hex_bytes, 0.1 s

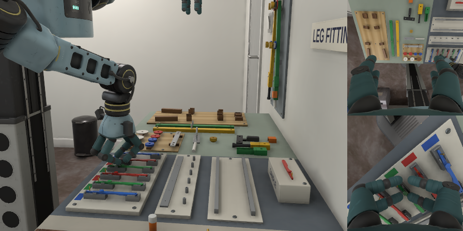R -144 304 779, -6 100 6, 72 0 69, 8, tips 19 -12 109, 19 12 109, -19 12 109, -19 -12 109. L 59 -93 1084, 0 100 0, -13 0 -99, 112, tips 19 66 131, 19 -66 131, -19 -66 131, -19 66 131. Base. Camera 316, 0 23 97, 100 1 0

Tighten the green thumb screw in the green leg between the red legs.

8007C28018367FE539EE3800800800800800800800800800800800800800800800800800800000800800800800800800800800800800800800800800800
